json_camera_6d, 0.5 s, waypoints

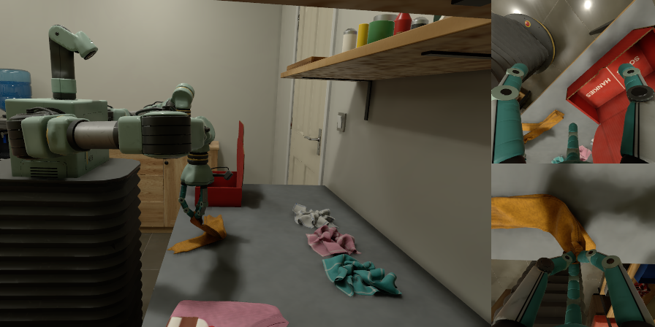R -144 145 987, -5 98 20, -39 16 -91, 3, tips 0 -2 147, 9 10 145, -11 8 147. L -257 -41 1376, -4 98 20, 18 -19 97, 142, tips 0 82 147, 71 -41 147, -71 -41 147. Base. Camera 443, 4 -98 -20
{"right": {"position": [-0.144, 0.145, 0.987], "rotation": [0.920, 0.121, -0.373, -0.389, 0.163, -0.907], "gripper": 0.003, "thumb": [0.000, -0.002, 0.147], "index": [0.009, 0.010, 0.145], "middle": [-0.011, 0.008, 0.147]}, "left": {"position": [-0.257, -0.041, 1.376], "rotation": [-0.983, -0.078, 0.168, 0.180, -0.188, 0.966], "gripper": 0.142, "thumb": [0.000, 0.082, 0.147], "index": [0.071, -0.041, 0.147], "middle": [-0.071, -0.041, 0.147]}, "base": [0.000, 0.000, 0.000]}

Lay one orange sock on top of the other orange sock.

{"right": {"position": [-0.158, 0.175, 0.976], "rotation": [0.826, 0.144, -0.545, -0.562, 0.141, -0.815], "gripper": 0.020, "thumb": [0.000, 0.020, 0.131], "index": [-0.014, -0.008, 0.127], "middle": [0.016, -0.010, 0.125]}, "left": {"position": [-0.257, -0.041, 1.376], "rotation": [-0.983, -0.078, 0.169, 0.181, -0.186, 0.966], "gripper": 0.142, "thumb": [0.000, 0.082, 0.147], "index": [0.071, -0.041, 0.147], "middle": [-0.071, -0.041, 0.147]}, "base": [0.000, 0.000, 0.000]}
